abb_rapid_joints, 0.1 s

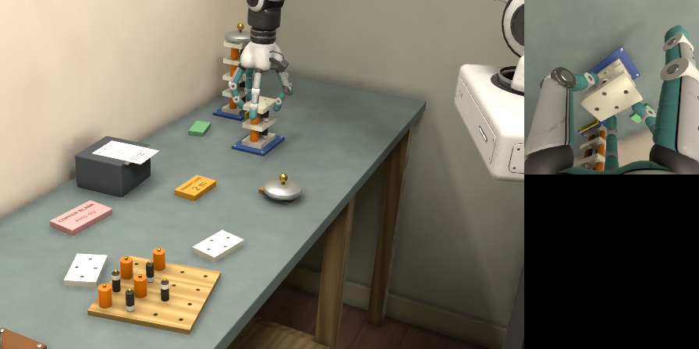R joints 45 62 66 0 52 -24, 536 -477 108, 0 0 -100, 93 -37 0, 70, tips 0 -43 146, 102 -33 138, 26 35 146, -25 35 146, -102 -33 138. Torso joints 778. Camera 437 1116 673, 5 -90 -43, -100 -8 5
MoveAbsJ [45.1,61.8,66.1,0.1,52.2,-23.6], vmax, fine, tool0;
g_MoveTo 70.3;
Set_thumb [0.0,-43.4,145.9];
Set_index [102.4,-33.4,137.7];
Set_middle [25.7,34.6,146.3];
Set_ring [-25.3,34.8,146.2];
Set_little [-101.7,-33.0,138.0];
Set_torso [778.3];

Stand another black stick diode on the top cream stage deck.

MoveAbsJ [45.1,60.9,66.4,0.1,52.7,-23.6], vmax, fine, tool0;
g_MoveTo 71.1;
Set_thumb [0.0,-43.9,145.9];
Set_index [111.4,-36.4,130.7];
Set_middle [25.4,35.2,146.3];
Set_ring [-26.4,35.9,146.1];
Set_little [-111.7,-36.0,130.0];
